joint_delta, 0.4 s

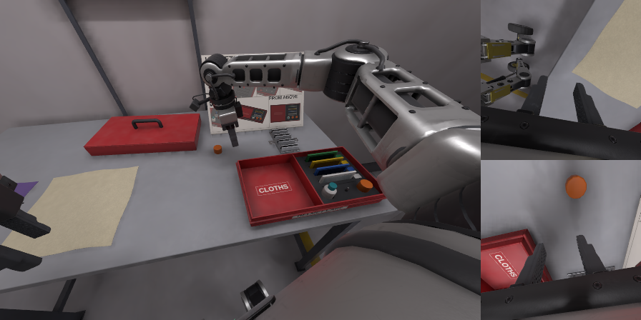R joints 96 36 -99 82 -89 95 -27, 504 -226 87, -6 -17 -98, 95 -31 -1, 47. L joints 103 58 -89 129 103 -95 -19, 331 198 152, 0 0 -100, 100 0 0, 40. Torso joints 397. Base. Head -28 45. Camera 112 -39 412, 62 -34 -70, -48 -88 0

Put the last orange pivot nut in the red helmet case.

R482333502258495511421500 L501499500501501500502500 B500500500
